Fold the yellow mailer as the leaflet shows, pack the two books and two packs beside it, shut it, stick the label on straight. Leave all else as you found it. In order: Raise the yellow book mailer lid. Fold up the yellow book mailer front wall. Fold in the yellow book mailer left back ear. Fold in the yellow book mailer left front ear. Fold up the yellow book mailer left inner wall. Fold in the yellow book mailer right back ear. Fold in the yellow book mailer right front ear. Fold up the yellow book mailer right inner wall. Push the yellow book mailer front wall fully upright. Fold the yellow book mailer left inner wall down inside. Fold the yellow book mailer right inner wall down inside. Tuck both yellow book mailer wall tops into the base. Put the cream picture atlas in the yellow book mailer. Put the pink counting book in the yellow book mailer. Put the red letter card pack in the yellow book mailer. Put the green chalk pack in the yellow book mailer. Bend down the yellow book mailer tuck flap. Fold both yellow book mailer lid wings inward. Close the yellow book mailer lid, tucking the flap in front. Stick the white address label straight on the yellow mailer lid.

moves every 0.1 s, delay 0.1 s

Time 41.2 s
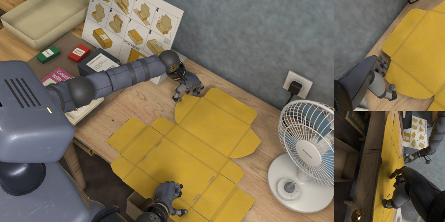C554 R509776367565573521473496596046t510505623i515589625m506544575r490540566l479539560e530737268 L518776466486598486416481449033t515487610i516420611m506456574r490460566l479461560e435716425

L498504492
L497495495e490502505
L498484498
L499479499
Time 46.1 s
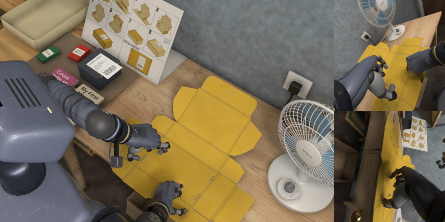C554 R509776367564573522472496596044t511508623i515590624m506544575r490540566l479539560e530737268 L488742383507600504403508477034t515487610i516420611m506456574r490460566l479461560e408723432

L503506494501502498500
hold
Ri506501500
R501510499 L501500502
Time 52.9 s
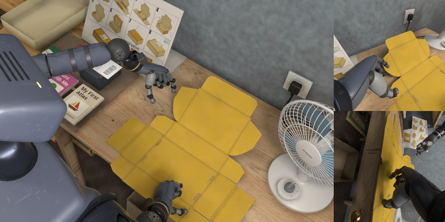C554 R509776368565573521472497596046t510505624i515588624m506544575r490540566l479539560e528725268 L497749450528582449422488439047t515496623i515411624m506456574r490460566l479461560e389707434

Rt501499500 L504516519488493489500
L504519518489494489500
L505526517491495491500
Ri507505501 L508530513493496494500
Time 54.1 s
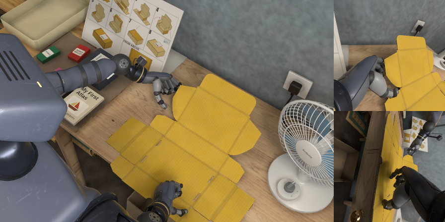C554 R509776367565573522472497596047t510505622i515589624m506544575r490540566l479539560e528725268 L505760453549562438428489432047t515496623i515411624m506456574r490460566l479461560e398717426

L490478488500500500500e477492505
Rt503499501 L489480486501501501500
Ri507507500 L489481485502501502500
Rt503500500 L488483484502501503500
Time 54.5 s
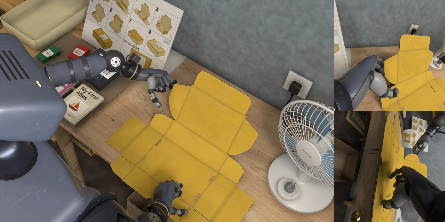C554 R509776367565573522472497596047t510504623i515589624m506544575r490540566l479539560e528725268 L501750447548563439428490432047t515496623i515411624m506456574r490460566l479461560e388713428

L487484483503501503500
L487485482504501504500
L486487481503501504500
L485489481503501504500
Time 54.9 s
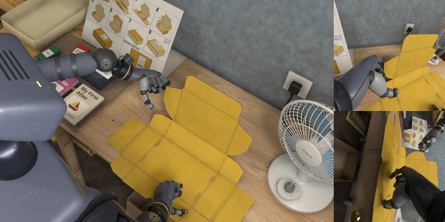C554 R509776367565573521472497596047t510504623i515589624m506544575r490540566l479539560e528725268 L494743439544569443428490432048t515496623i515410624m506456574r490460566l479461560e378709430

L485490481504501504500i500501499
L488492484503501503500
L494496492
Rt503500500
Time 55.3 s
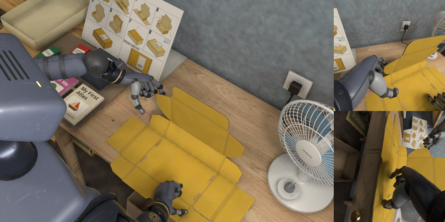C554 R509776367565573521472497596047t510504623i515589624m506544575r490540566l479539560e528725268 L488739431541574446428490432048t515496623i515409623m506456574r490460566l479461560e371706430

L501501501i500503501
L501501501500500500500
Rt503501500
Ri507507501
Li500503500
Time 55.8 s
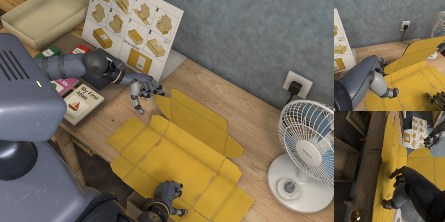C554 R509776367565573521472497596047t510504623i515589624m506544575r490540566l479539560e528725268 L488739431541574446428490432048t515496623i515410624m506456574r490460566l479461560e371706430

hold
hold
L500501500
Ri507508500
Rt503501501 Li501502501
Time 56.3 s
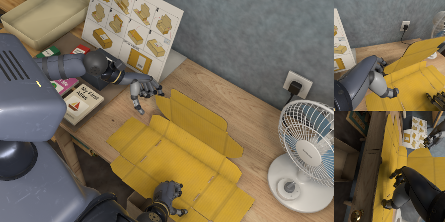C554 R509776367565573522472497596046t511505623i515589625m506544575r490540566l479539560e528725267 L488739431541574446428490432047t515496623i514411624m506456574r490460566l479461560e371706430

Ri507508499
L501502501
L493503489501500501500
Rt503501501 L483505474502500503500
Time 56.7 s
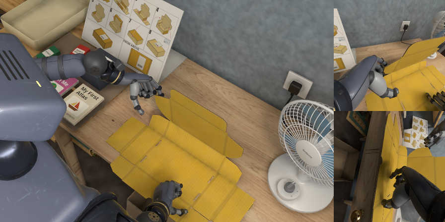C554 R509776367565573521472497596046t510505623i515589624m506544575r490540566l479539560e528725268 L487739430541574446428490432047t515496623i515411625m506456574r490460566l479461560e371706430

L477510466503501504500
Rt503502500 L476516467504501504500
Rt503501500 L478522470504501504500
L480527472504501505500i500502499
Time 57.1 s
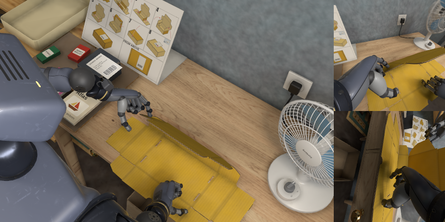C554 R509776367565573521472497596046t510506624i515590624m506544575r490540566l479539560e527725268 L477744416537579451428491431047t515496623i515411625m506456574r490460566l479461560e362705426

L482528475504501505500
Ri507507501 L485526480503501505500
L499506499
Rt503501500 L514481520499500500500i499499500
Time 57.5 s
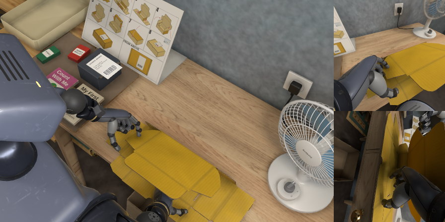C554 R509776367565573521472497596046t510506624i515590624m506544575r490540566l479539560e528725268 L469754406531584455428490432046t515496623i516413624m506456574r490460566l479461560e356708420

Ri507506500 L508474532498500499500
L491479532i499498500
L480488509500501499500e479473505
Rt503502500 L478497477502502500500i500500501
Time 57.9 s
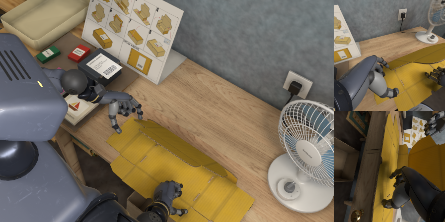C554 R509776367565573521472497596046t510505623i515589624m506544575r490540566l479539560e528725268 L469744418532583454428490432047t515496623i515410624m506456574r490460566l479461560e357702425

L490504462506506501500
L507506463511510501500
Rt503502500 L518506469513511502500
L520507473514511502500
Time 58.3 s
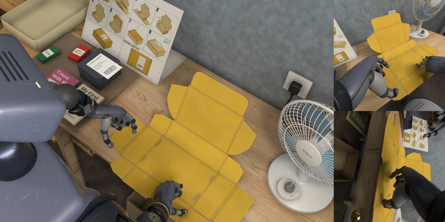C554 R509776367565573521472497596046t510506623i515590624m506544575r490540566l479539560e528725268 L467745402527588461421497439047t515496623i515411624m506456574r490460566l479461560e354703422

L520507474514512502500
Rt503503500 L520507473514512502500
L521507474514512502500
L520508474514512502500
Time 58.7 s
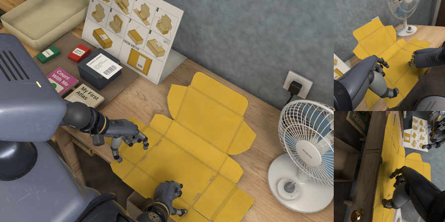C554 R509776367565573521472497596045t510506623i515590624m506544575r490540566l479539560e528725268 L475748391518596478411506455047t515496623i515411625m506456574r490460566l479461560e368716420

Rt503503501 L520508474514512501500
L519508473514512501500e536516492
L519508473514512502500
Ri507505500 L519508475513511502500
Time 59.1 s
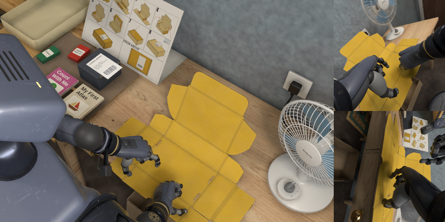C554 R509776367565573521472497596045t510507623i515590624m506544575r490540566l479539560e528725268 L483752379514599496404512474047t515496623i515411625m506456574r490460566l479461560e383725416

Rt504503500 L514505484509507501500
L506502494
L501501500500501500500
hold
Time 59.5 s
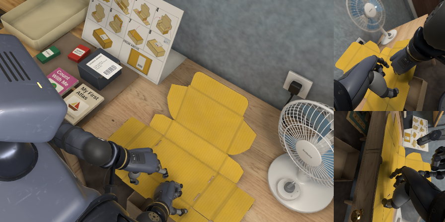C554 R509776367565573521472497596045t510507623i515590624m506544575r490540566l479539560e528725268 L488753373513599506402513484047t515496623i515411625m506456574r490460566l479461560e394728412

R500509500 Lt500499499i500502497
R504501501496499503500i507504501 L499501502t500495494i500505493
R508491503495498505500 L496501501t500495493i500504492
R513489509494496508500t502500501i505503501 L494503500t500496493i500503492
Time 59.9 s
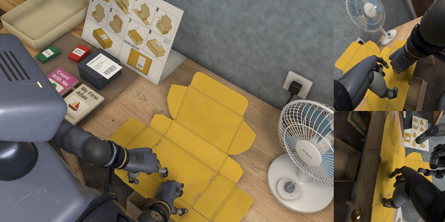C554 R510775367562576520471498596044t513509623i519591624m506544575r490540566l479539560e529724268 L487754374513599506402513484041t515492619i515416619m506456574r490460566l479461560e393728413

R517491513493494511500t501496500i498499500 L494505498t500495491i500504492
R517494515493493512500t501495500i495496500 L494509496t500493498i501506499m500500499
R514495517494494513500i495496499 L495513496t500499498i500501498m499500500
R512496519494494514500i496498500 L498519496t500497499i500503499m500500499
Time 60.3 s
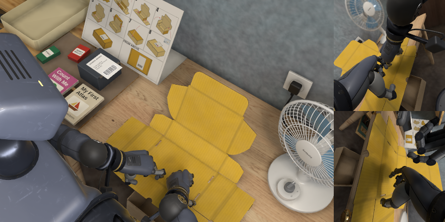C554 R517772373548586517463502593047t515505624i518591625m506544575r490540566l479539560e539717272 L485756373513599506402513484032t515485612i515421613m506456574r490460566l479461560e390729412

R511496520493494514500i498499500 L500525496t500492497i501508497m500500497r500500497l500500498
R510497520494494514500e521479524 L501528497t500501498i500498499m500500501r499500500l501500500
R510498520494494514500e519480525 L501528498r500500501l500500501
R512503521494494513500 L501528500m500500502l500500501e497501497
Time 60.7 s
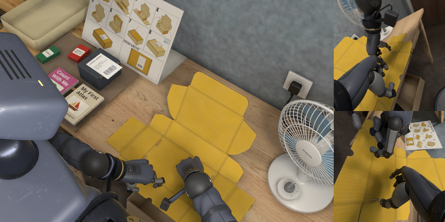C554 R521771382528595512454502589047t515504624i515589624m506544575r490540566l479539560e548709282 L485767371512599506402513484028t515483610i516423610m506457573r490460565l479461559e387730409

R513508522495495511500 L501527501
R509507515497497507500 L501518501
R503503505 L500507500
hold
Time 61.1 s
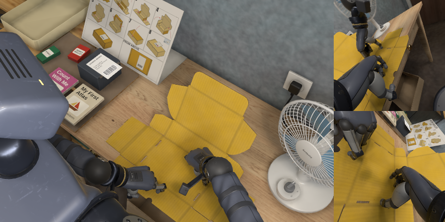C554 R525773389515599507448501586047t515504624i515589624m506544575r490540566l479539560e552704292 L485777371512599505402513484033t515486610i515419610m506457575r490460566l478461560e386731407

hold
hold
hold
hold
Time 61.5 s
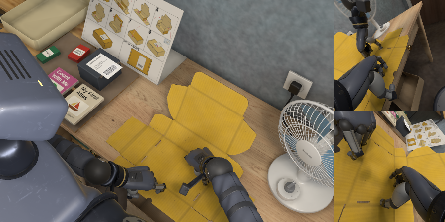C554 R525773389515599508448501586047t515504624i515589624m506544575r490540566l479539560e552704292 L485777371513599505402513484033t515486610i515419610m506457575r490460566l478461560e386731407

R500500500 L499499499
hold
hold
hold
R499506499 L500503500
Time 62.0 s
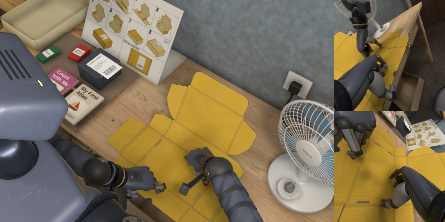C554 R525773389515599508448501586047t515504624i515589624m506544575r490540566l479539560e552704292 L485776371513599505402513484033t515486610i515419610m506457575r490460566l478461560e385731407

R498512499 L500506500
R498515498 L500507499
R499516497t497500500 L500506500
R499517497t497501500i501502500 L502505503
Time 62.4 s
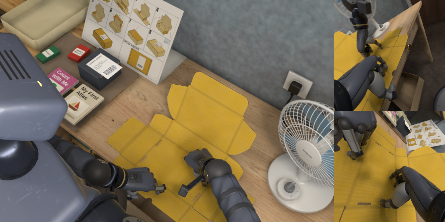C554 R524775389514599509448500586047t515504623i514587624m506544575r490540566l479539560e552705292 L485778371513599506402513484033t515486610i515419610m506457575r490460566l478461560e385731406

Ri502503500 L505503505
R501517497t499502500i503504500 L506501506
R501517496499500501500i503505500 L506500506
Rt499503500 L505500507
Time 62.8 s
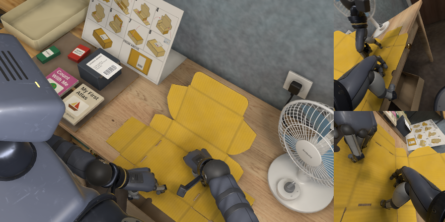C554 R523775389515598509449500586047t513503623i513587624m506544575r490540566l479539560e551706292 L486779372513599506402513484033t515486610i515419610m506457575r490460566l478461560e386731407

R501517497t500503500i503505501 L505501506
L505501506
Rt501503500 L506500507
Ri504505501 L504498506
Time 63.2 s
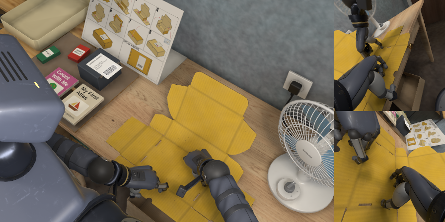C554 R524775389515598509450500586047t512504623i514588624m506544575r490540566l479539560e551706292 L487779373513599505402513484034t517488610i515419610m506457575r490460566l478461560e387731408

R501517498498499501500t502502499i504505500 L503496504t497498499
L503495503t496498499
Ri504505500 L503494504t496498499
Rt502503500i503505501 L503492504t496497499
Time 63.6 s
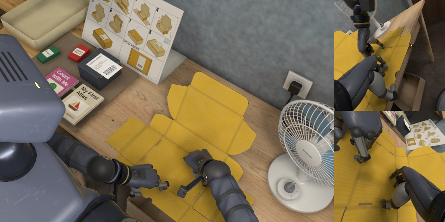C554 R524775389515598509449499586047t513504623i515589624m506544575r490540566l479539560e551706292 L487778374512599506402513484035t518488610i515419610m506457575r490460566l478461560e387731408

L503490505
Rt501503501 L505489507
Rt500503500 L506488508t496497498
L506491507500501500500t496496498
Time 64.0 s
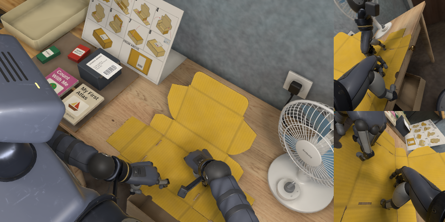C554 R524775389515598510449499586047t514505623i515589624m506544575r490540566l479539560e551706292 L488774374512599506402513484035t517488610i515419610m506457575r490460566l478461560e388730409

Rt499502500i504505500
Rt498502500 L504498504
Lt496495497
hold
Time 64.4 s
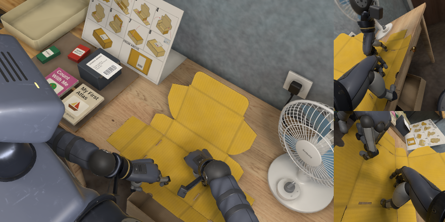C554 R524775389515598509450500586047t514505623i515590624m506544575r490540566l479539560e551706292 L488772375512599505402513484035t517488610i515419610m506457575r490460566l478461560e388730410

Rt498501500 L505497505500500500500e504497505
L507491510500498500500t496495497
L510486515500496500500
L511485519500493500500
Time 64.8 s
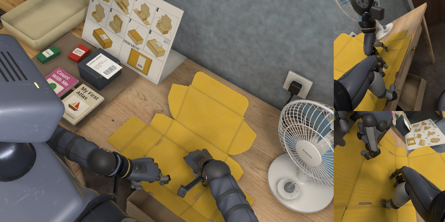C554 R524775389515598509450500587047t513505623i515590624m506544575r490540566l479539560e551706292 L488771376512599506402513483034t516487609i515419610m506457575r490460566l478461560e389729411

Ri504503500 L512487522500490500500t495495498
Rt499501501 L511491524500489500500
R500517497 L511494524501489500500t495497499
Rt499500501i503501501 L510498525501489500500t495498500
